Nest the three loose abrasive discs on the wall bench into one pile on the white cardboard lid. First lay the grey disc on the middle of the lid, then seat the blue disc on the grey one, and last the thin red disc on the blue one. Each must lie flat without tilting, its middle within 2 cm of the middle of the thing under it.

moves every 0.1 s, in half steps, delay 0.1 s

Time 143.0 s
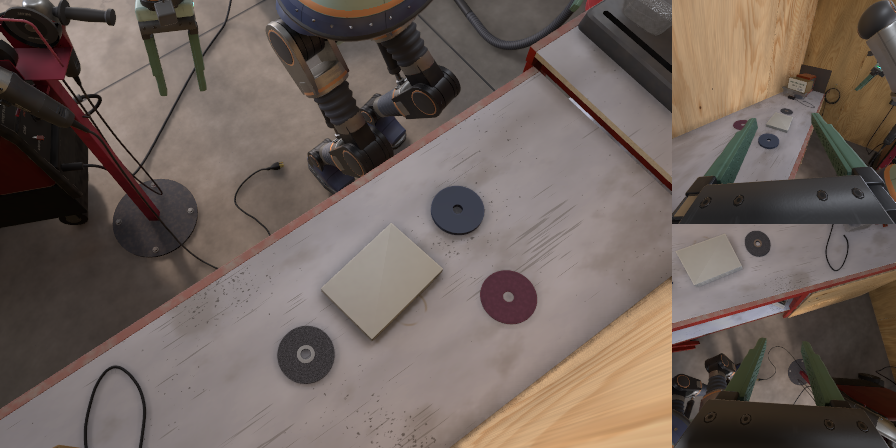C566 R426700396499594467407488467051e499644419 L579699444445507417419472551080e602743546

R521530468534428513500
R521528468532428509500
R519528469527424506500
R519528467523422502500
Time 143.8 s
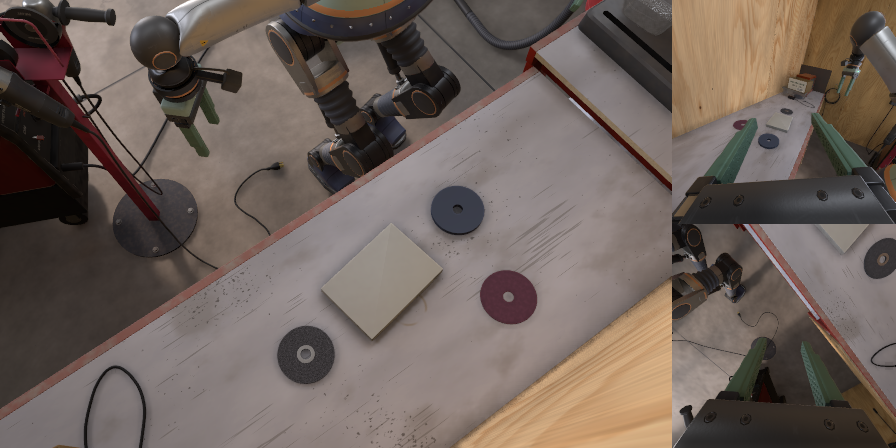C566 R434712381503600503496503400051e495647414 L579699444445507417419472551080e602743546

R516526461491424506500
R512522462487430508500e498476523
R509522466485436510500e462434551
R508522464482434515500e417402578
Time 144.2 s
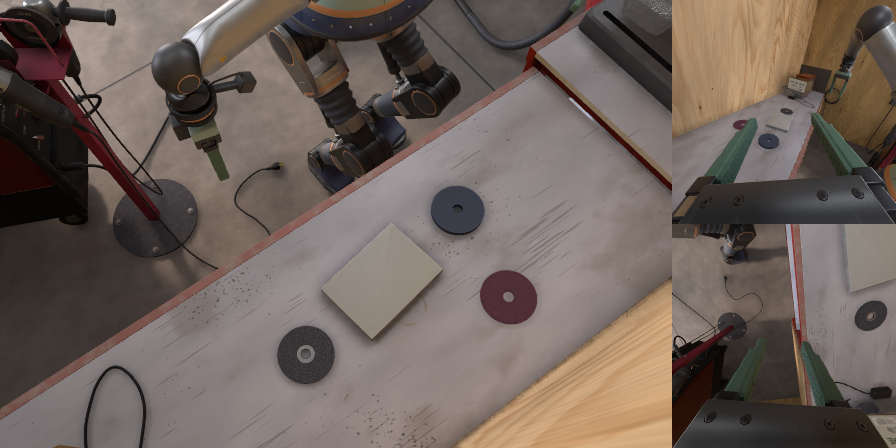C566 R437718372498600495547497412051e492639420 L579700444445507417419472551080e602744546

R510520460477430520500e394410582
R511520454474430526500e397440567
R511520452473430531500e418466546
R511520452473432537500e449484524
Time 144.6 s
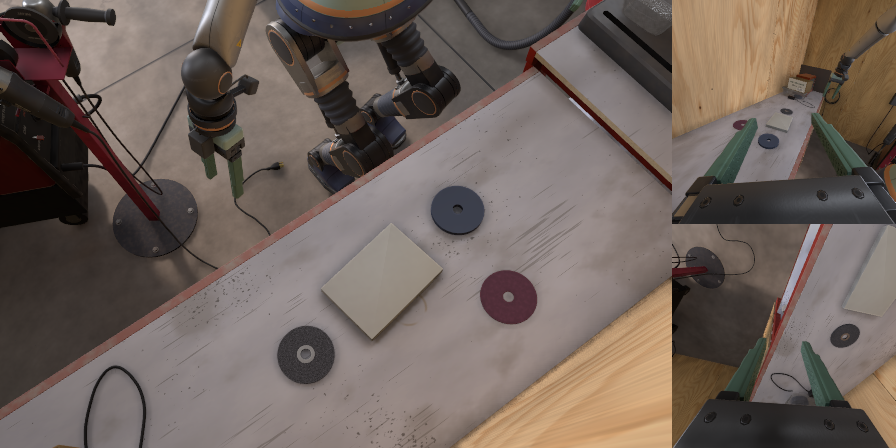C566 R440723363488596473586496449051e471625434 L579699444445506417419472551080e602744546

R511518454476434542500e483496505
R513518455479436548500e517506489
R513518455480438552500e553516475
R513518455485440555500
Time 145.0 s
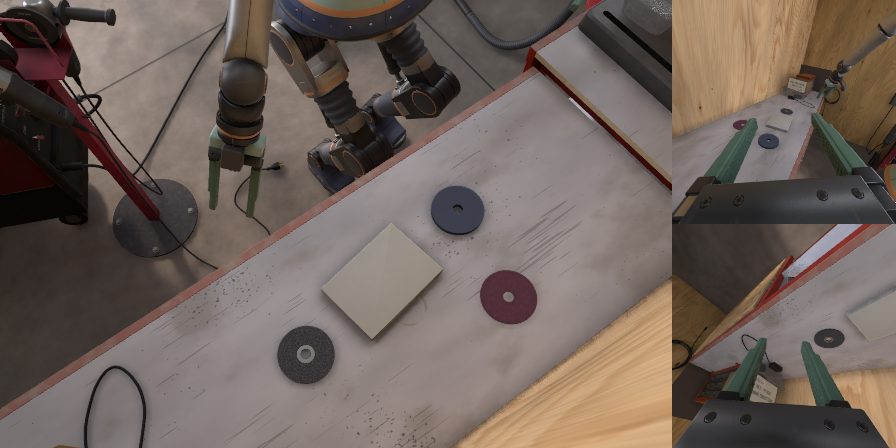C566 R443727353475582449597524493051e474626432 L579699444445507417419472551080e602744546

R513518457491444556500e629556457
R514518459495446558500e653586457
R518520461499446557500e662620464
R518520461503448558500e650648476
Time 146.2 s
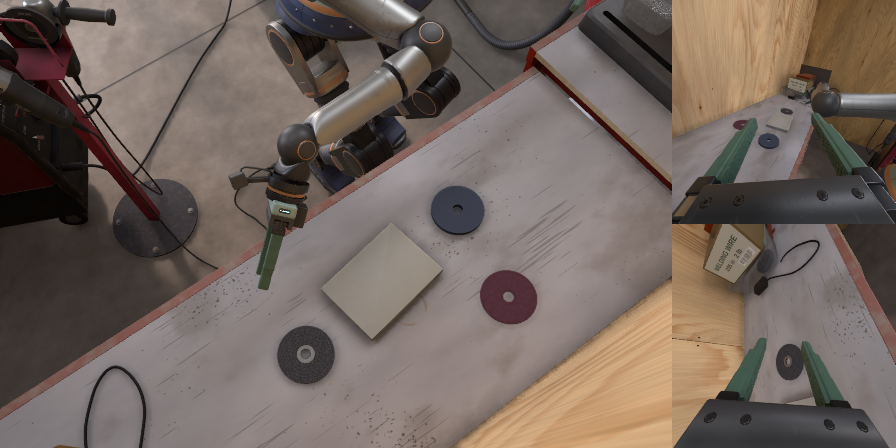C566 R454741327471560425466567566051e524712422 L579700444445507417419472551080e602744546

R518536463530444550500e425622490
R518536463530442546500e413606486
R518536463529440544500e386598482
R518540461531438542500e347596478
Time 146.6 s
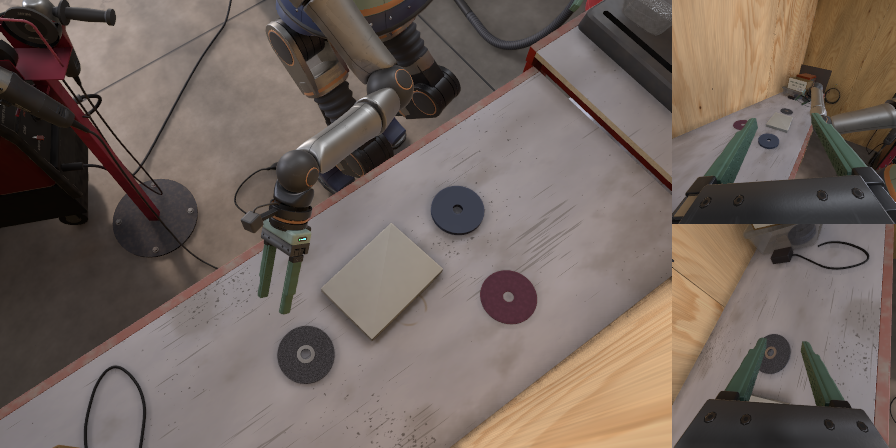C566 R458749319479568430421531553051e504736419 L579700444445507417419472551080e602743546

R518546461531438540500e326570475
R516554461523448531500e352532475
R514554461515462520500e400504480
R508548464508478509500e437494484
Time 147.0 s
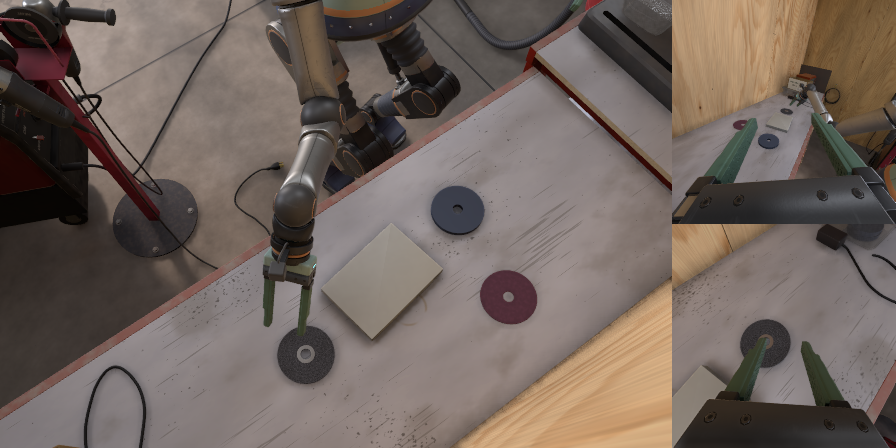C566 R461760311486577438403500522051e474745414 L579699444445507417419472551080e602743546

R503538471e460494490
R501524480e475496496
R500514488e483498497
R501506494e489500498
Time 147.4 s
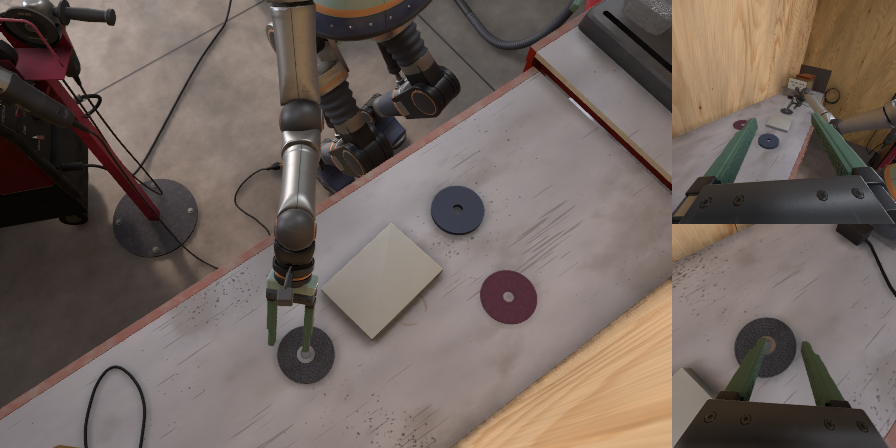C566 R461767307487577438402499519051e468744413 L579699444445507417419472551080e602743546

hold
hold
hold
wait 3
R497506496
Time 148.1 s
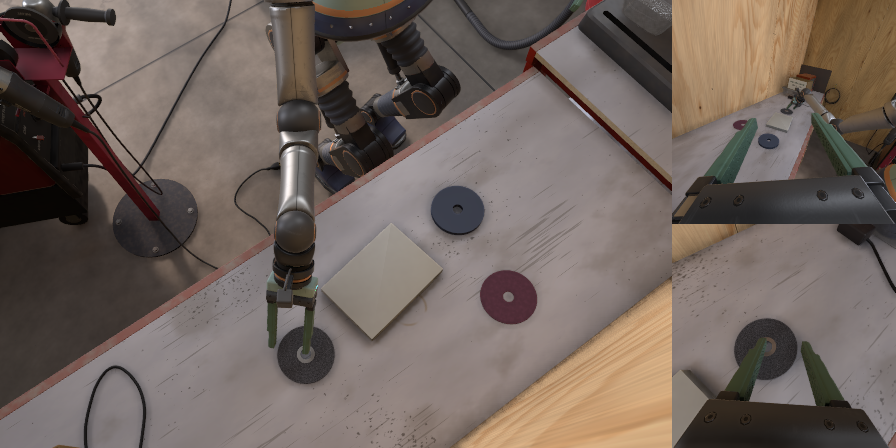C566 R462767307488577437402500519051e467744413 L579699444445507417419472551080e602743546

R495514493e488498498
R495516495e482498499
R498516498e484500501
R500518500e486502502
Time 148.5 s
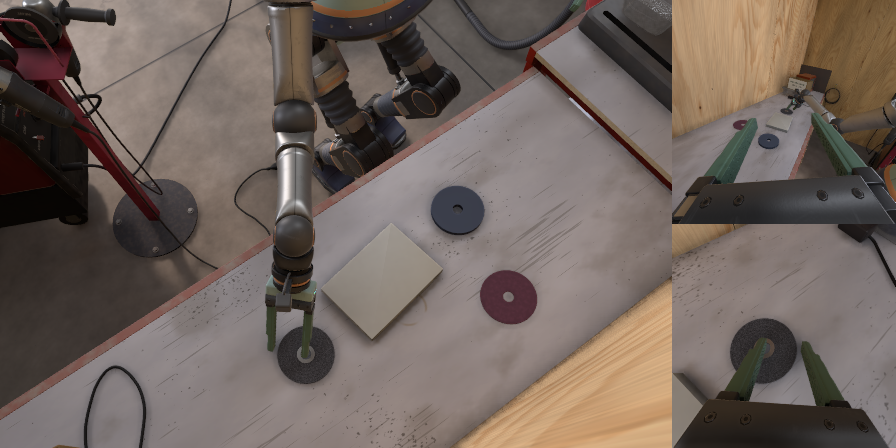C566 R461770306488577437402500519051e464744412 L579699444445507417419472551080e602743546

R500518500e486502502
R500512500
hold
hold
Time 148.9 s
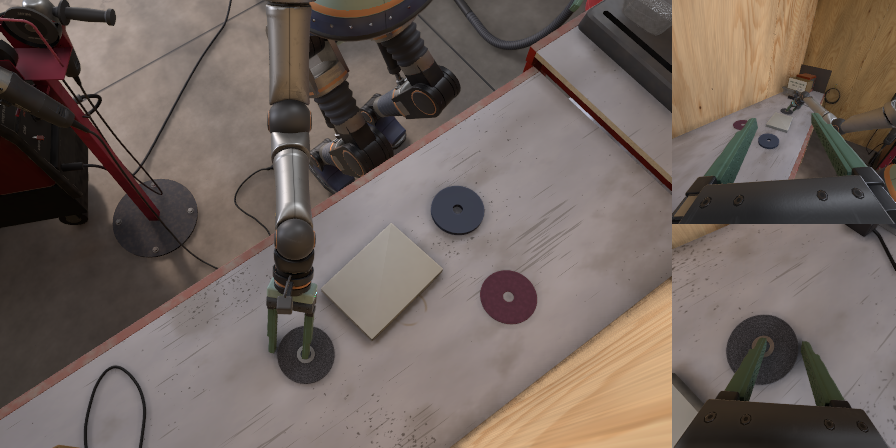C566 R461772305488577437402500519051e463744413 L579699444445507417419472551080e602743546

R500500500500500500482
hold
Re490498500
R500502500
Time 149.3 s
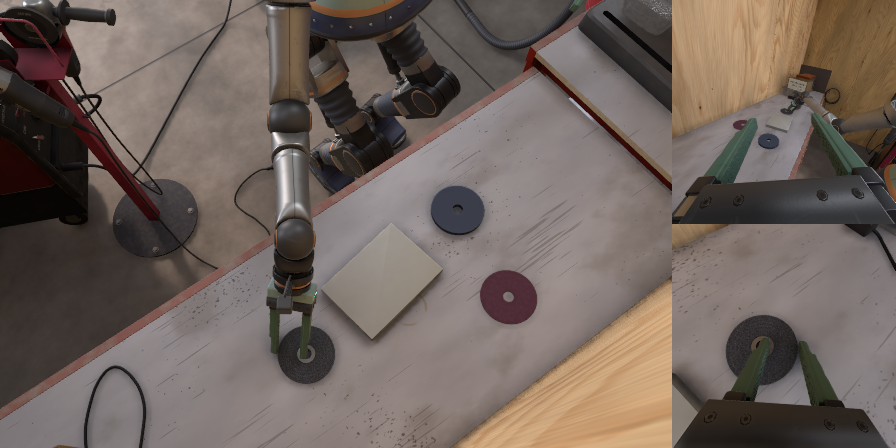C566 R461772305488577437402500519042e462744413 L579699444445507417419472551080e602743546

hold
hold
R500488502e487496496
R502472502e477490494
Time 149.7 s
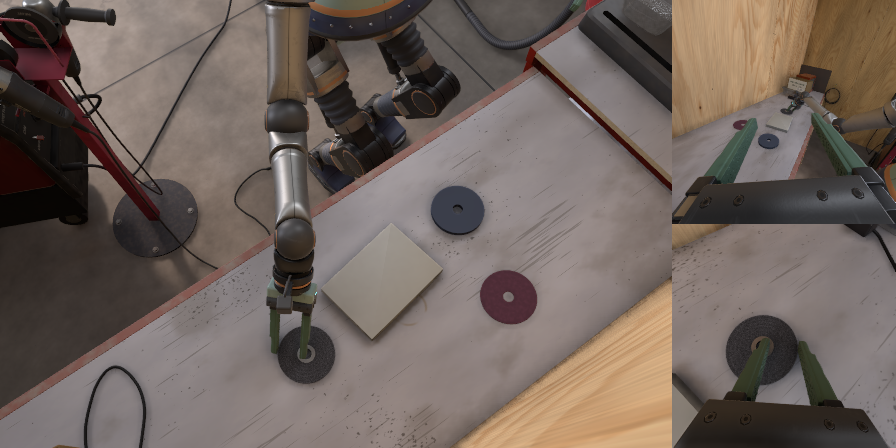C566 R461772306488577438402500519042e460744413 L579700444445507417419472551080e602743546

R509450505500498500500e466486491
R519438515500494498500e467486493
R538440532500488498500e466494503
R557448550500482500500e476504512
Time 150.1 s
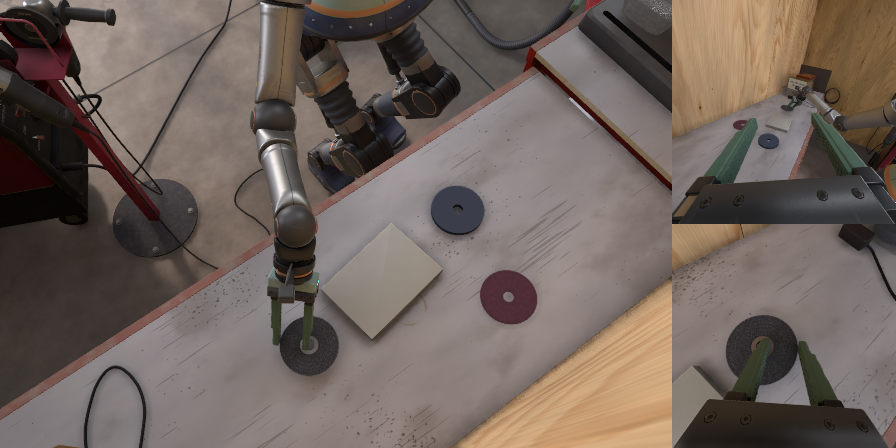C566 R465760309491577437401500515042e453741412 L579699444445507417419472551080e602743546

R573472563500478500500
R580488568500478498500e486522527
R580498572502476498500e479518524
R578502571502476500500
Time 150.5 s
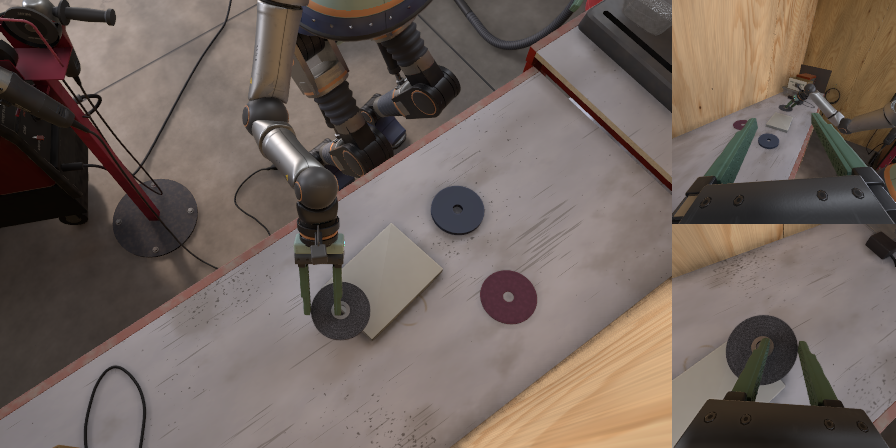C566 R482756324501577436400500498042e449745417 L579700444445507417419472551080e602744546

R571510562500480500500
R559520553500486498500
R543526538500490498500
R528528524500492498500
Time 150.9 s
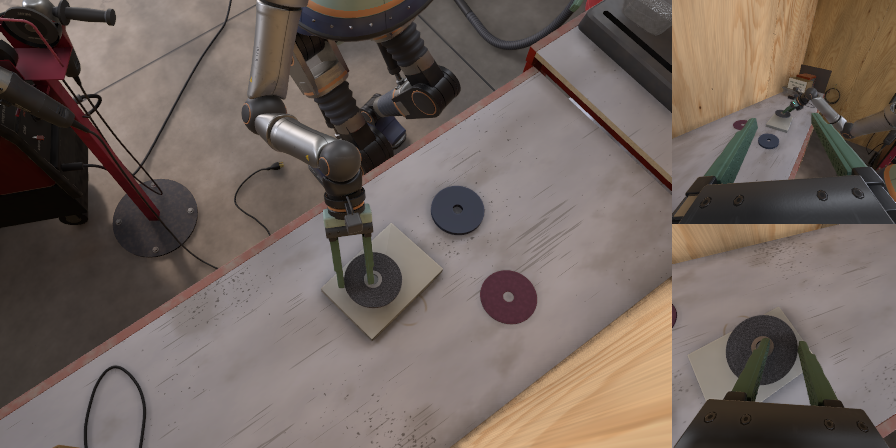C566 R495760335509577437401500486042e449749421 L579699444445507417419472551080e602744546

R516524514
R509516509
hold
hold
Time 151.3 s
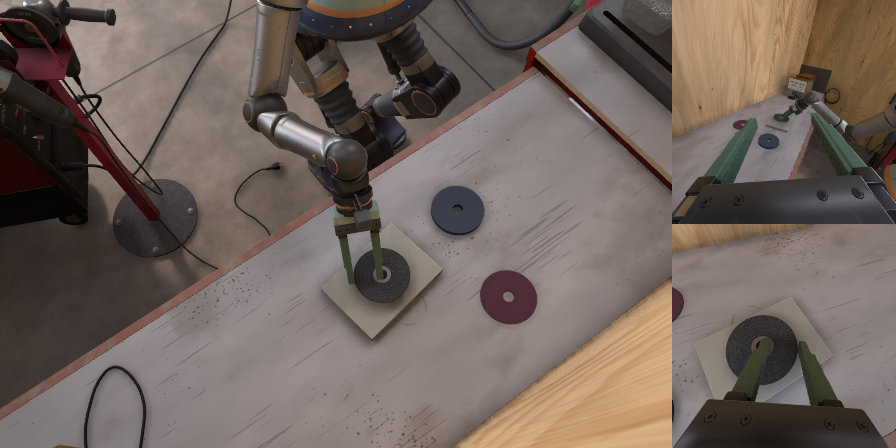C566 R497764337510577437401500484042e449751424 L579699444445507417419472551080e602744546

hold
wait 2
R498506498
R498514498500500502500e505504505
R500516500
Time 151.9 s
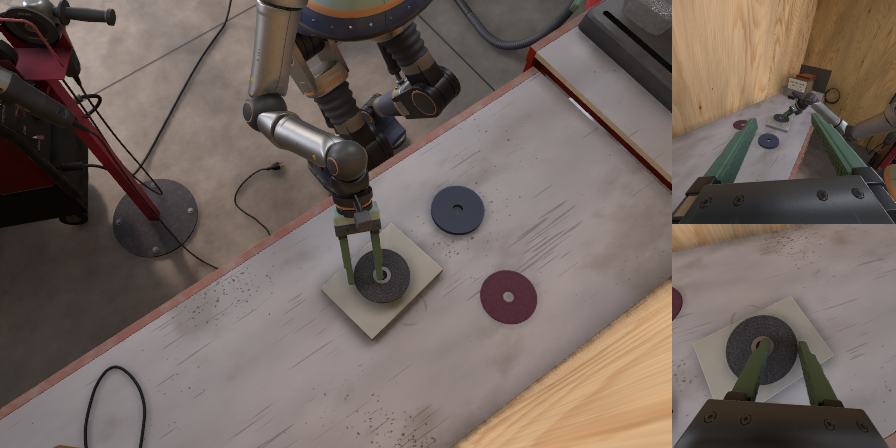C566 R497766337510577437401500484042e449751424 L579699444445507417419472551080e602743546

R502514500
R500512500
R500510500500500498510
R500504500500500498509
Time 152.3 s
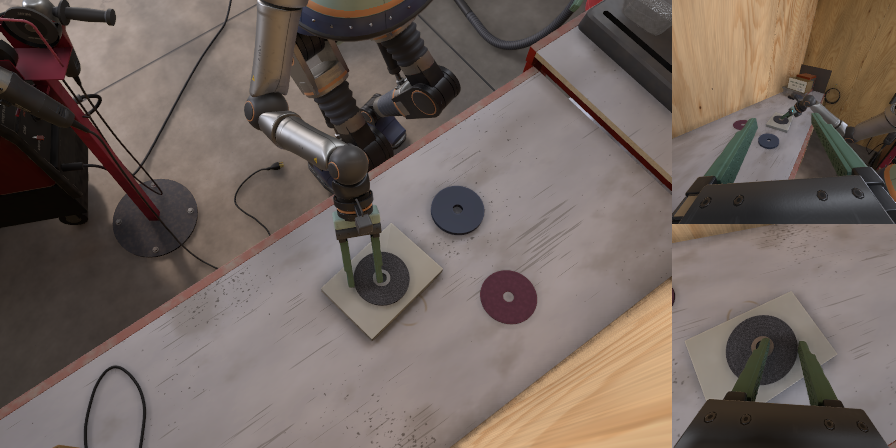C566 R497768337510577437401500484044e449752425 L579699444445507417419472551080e602743546

hold
hold
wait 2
R500490502
R503474504
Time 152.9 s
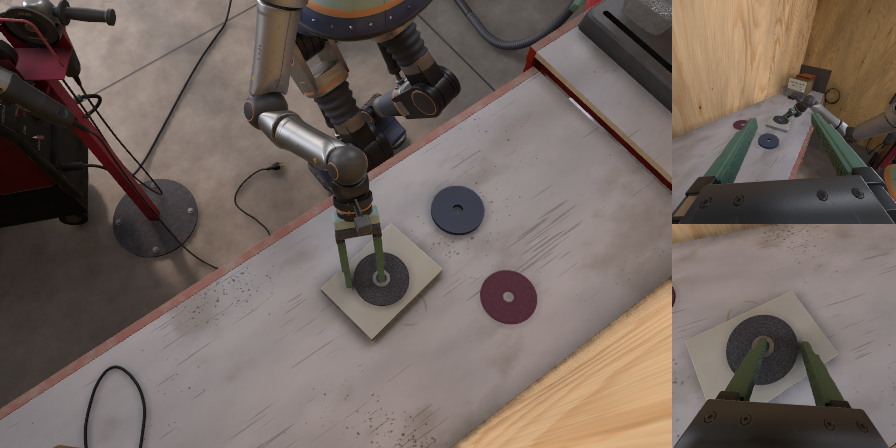C566 R497768337510577437401500484051e449752425 L579700444445507417419472551080e602743546

R509456509500498500500
R517446518500494500500
R532450537500490500500e515496490
R550458557500484500500e515500495
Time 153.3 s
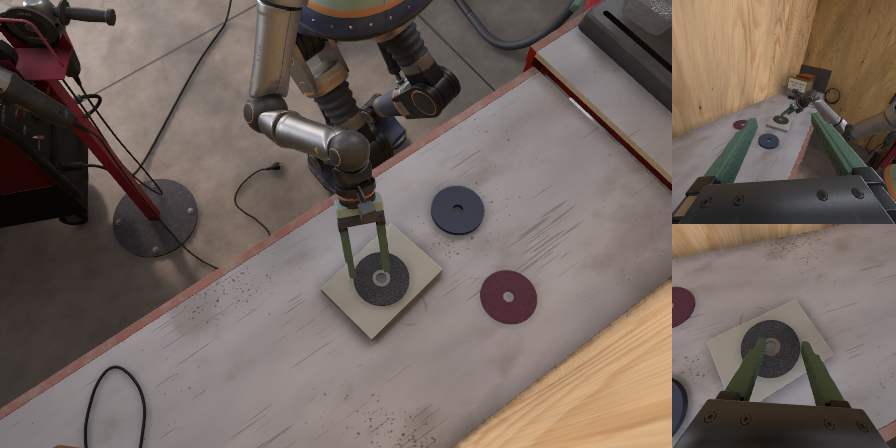C566 R501757342513577437402500480051e451750422 L579699444445507417419472551080e602743546

R562476571502480500500e497494494
R567490576502476500500
R570498582500474500500
R570500580500476500500
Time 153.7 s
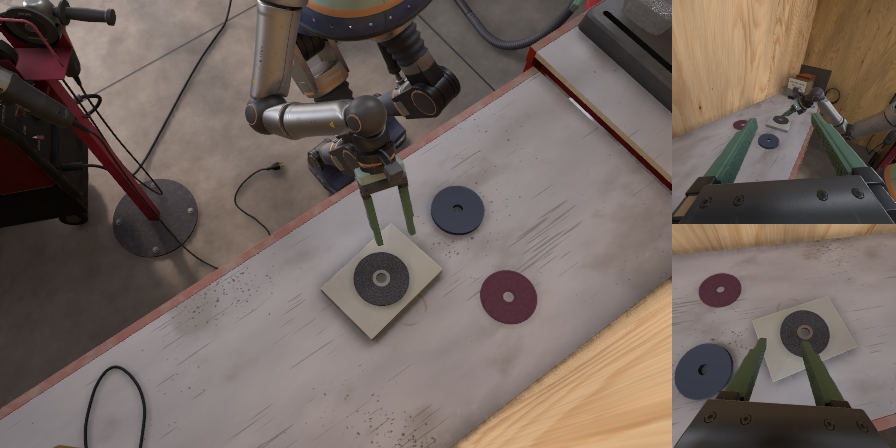C566 R515754358523577440407500464051e451750422 L579699444445507417419472551080e602743546

R565506577502476500500e522514511
R562512571502478500500e523516515
R550524559502482500500e513516520
R538534545500486500500
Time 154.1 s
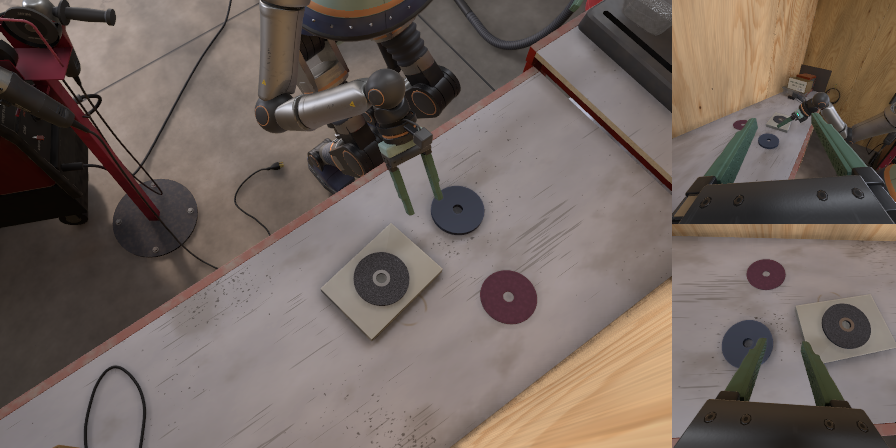C566 R528757373531578445414500450051e455753425 L579699444445507417419472551080e602743546

R525540530500490500500
R518536521502494500500
R510526513
R505516505
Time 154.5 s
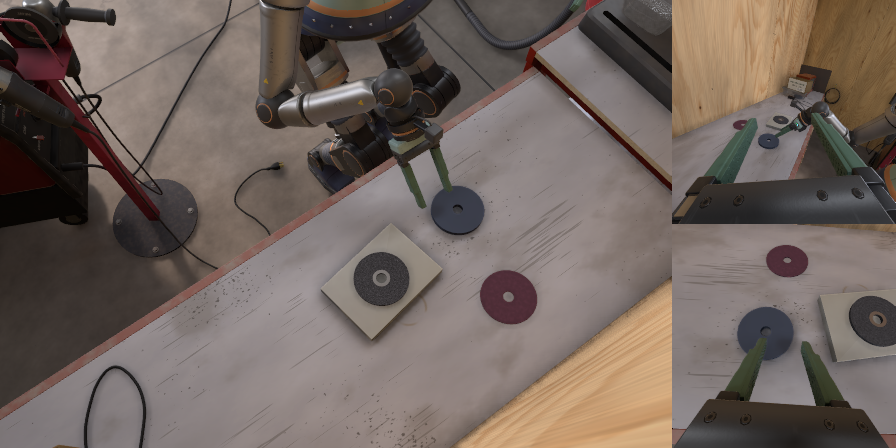C566 R532765378534578447416500445051e454755429 L579699444445507417419472551080e602743546

hold
R500504500
hold
hold
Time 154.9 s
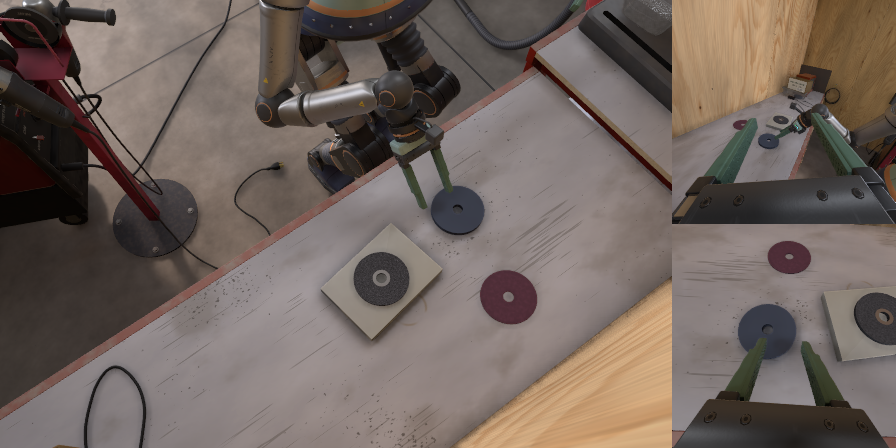C566 R533766378534578447416500445051e454756430 L579699444445507417419472551080e602743546

hold
R508502489498490498500
R518506475498478498500
R525512468500470500500
R527514467500468500500e480470461
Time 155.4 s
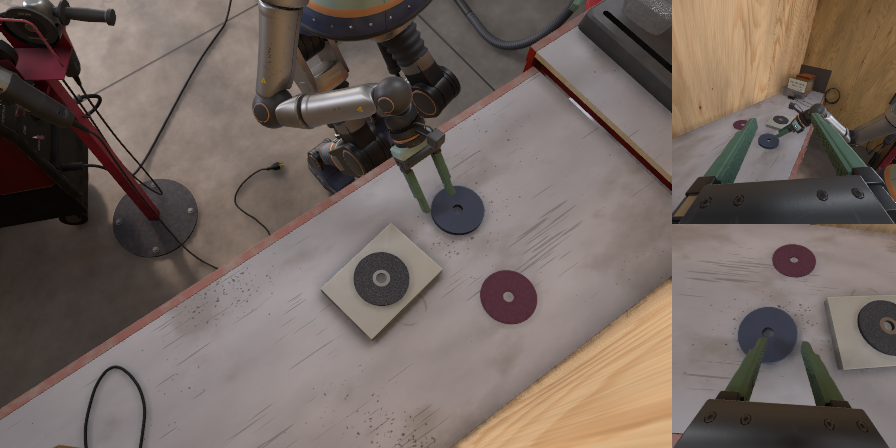C566 R535767375540577451422500437051e452753426 L579699444445507417419472551080e602743546

R522516472500474498500e478470463
R513518482500486498500e484480478
R507518491500494500500e488488488
R502516498e489490494
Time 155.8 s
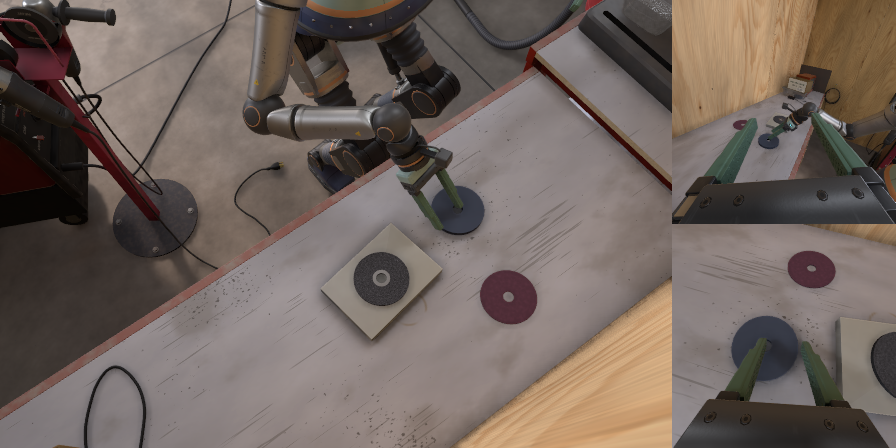C566 R539771369547577458433500426051e448748420 L579699444445507417419472551080e602744546

R500510500
R500504500
hold
R500500500500500500482
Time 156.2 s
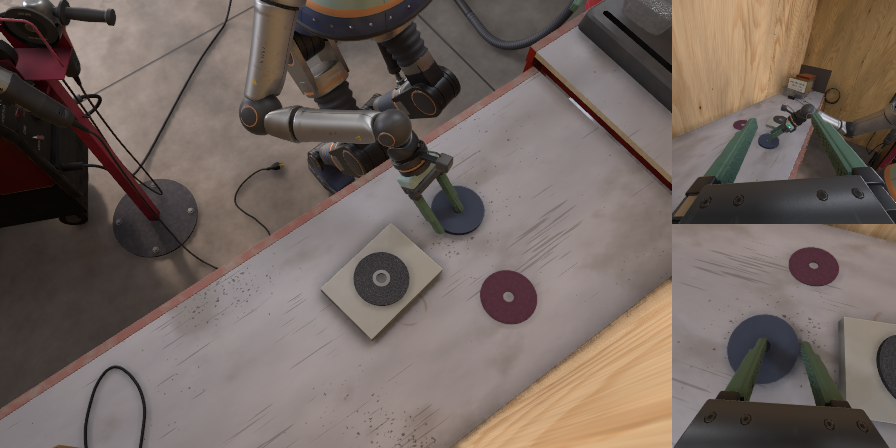C566 R539772369547577458433500425051e448748420 L579699444445507417419472551080e602743546

Re495496495
hold
R500502500e493494495
hold
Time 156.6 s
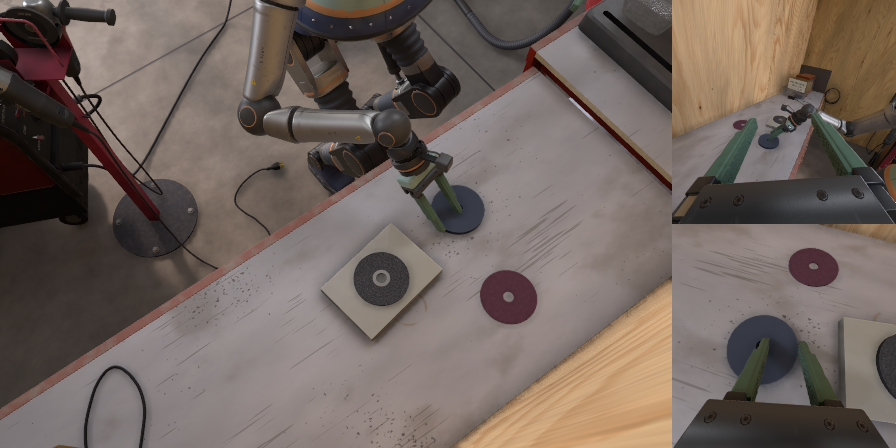C566 R539772369547577458434500425042e447747419 L579699444445507417419472551080e602743546

hold
hold
R500492500
R498476498
